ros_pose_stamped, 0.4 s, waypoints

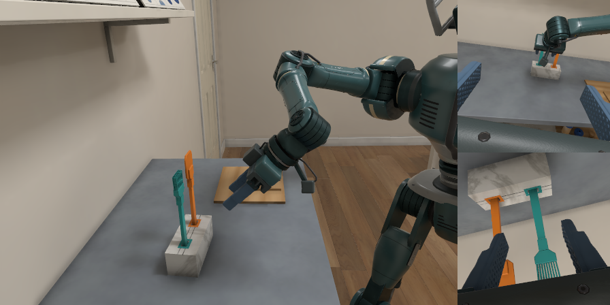R 632 -227 191, 46 -54 -70, 76 65 0, 60. L 382 170 364, 65 -75 -14, -76 -65 -6, 110. Base. Camera 1025 264 534, -58 -73 -37, -77 63 -5
right_pose: {position: {x: 0.6323, y: -0.2268, z: 0.1907}, orientation: {x: 0.385, y: 0.838, z: -0.163, w: 0.350}}
right_gripper: {position: 0.0596}
left_pose: {position: {x: 0.3819, y: 0.1697, z: 0.3637}, orientation: {x: 0.677, y: -0.335, z: 0.604, w: 0.255}}
left_gripper: {position: 0.1100}
base: {forward: 0.0000, left: 0.0000, turn_left: 0.000}

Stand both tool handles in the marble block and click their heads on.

right_pose: {position: {x: 0.6218, y: -0.2146, z: 0.1948}, orientation: {x: 0.386, y: 0.839, z: -0.163, w: 0.348}}
left_pose: {position: {x: 0.3819, y: 0.1696, z: 0.3636}, orientation: {x: 0.677, y: -0.335, z: 0.604, w: 0.255}}
base: {forward: -0.0002, left: -0.0001, turn_left: 0.000}
